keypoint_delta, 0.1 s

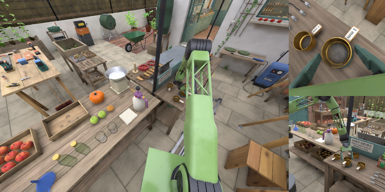R 498 854 860, 56 82 13, 23 0 -97, 104. Camera 915, 0 74 67, 100 0 0

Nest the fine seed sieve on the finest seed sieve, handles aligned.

R499494499
